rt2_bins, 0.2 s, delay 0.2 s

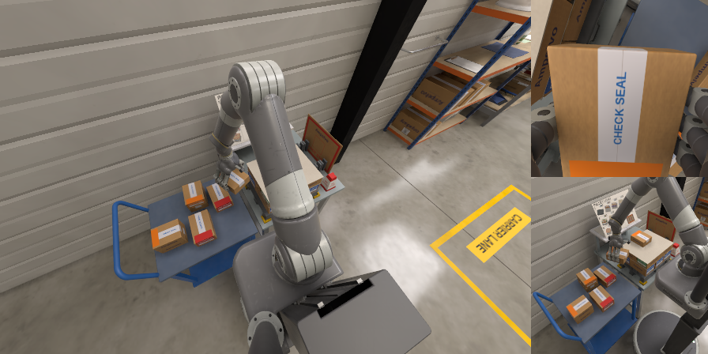R 574 65 284, 0 0 -100, -43 90 0, 109, tips 0 -68 177, 30 64 178, 0 64 179, -30 64 178. Base. Camera 5 127 1079, 51 -24 -82, -42 -91 0

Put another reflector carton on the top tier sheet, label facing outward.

0 135 90 128 128 128 101 98 128 128 128 128 128 128 128 128 128 128 128 128 128 128 128
